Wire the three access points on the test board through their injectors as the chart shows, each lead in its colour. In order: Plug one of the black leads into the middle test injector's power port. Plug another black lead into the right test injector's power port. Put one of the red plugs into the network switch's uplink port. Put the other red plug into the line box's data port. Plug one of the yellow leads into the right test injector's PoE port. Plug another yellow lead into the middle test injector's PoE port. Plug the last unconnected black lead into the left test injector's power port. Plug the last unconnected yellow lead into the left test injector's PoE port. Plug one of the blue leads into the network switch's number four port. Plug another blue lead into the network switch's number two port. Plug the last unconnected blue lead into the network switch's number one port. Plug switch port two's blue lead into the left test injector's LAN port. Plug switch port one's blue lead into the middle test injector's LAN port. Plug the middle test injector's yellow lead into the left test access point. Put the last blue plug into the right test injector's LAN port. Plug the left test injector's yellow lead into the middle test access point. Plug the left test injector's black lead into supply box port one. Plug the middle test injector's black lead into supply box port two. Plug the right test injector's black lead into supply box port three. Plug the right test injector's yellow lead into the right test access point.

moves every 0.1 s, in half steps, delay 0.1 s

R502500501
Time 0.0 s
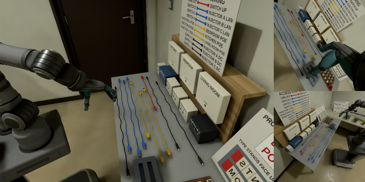C535 R463590366500600500586500551081t513490603i518589604m503590605e368544376

R502496501
R502490501e500490500
R503484499e500484500
R503486499e500484500
hold
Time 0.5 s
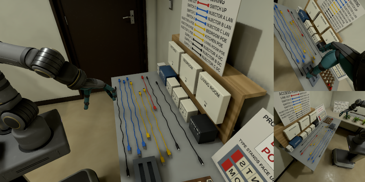C535 R463589366500600500586500551081t513490603i518589604m503590605e368542376

hold
R500500500
hold
hold
hold
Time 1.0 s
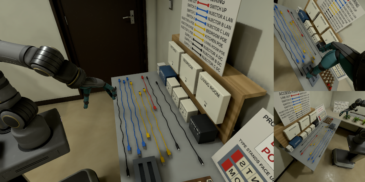C535 R463588366500600500586500551081t513490603i518589604m503590605e368541376

B502503498
B508508495
B515515490
B522522485
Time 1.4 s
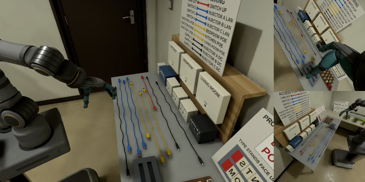C535 R463588367500600500587500550081t513490603i518589604m503590605e369541378

B528529481
B535535477
R503500504 B540540474
B544544471
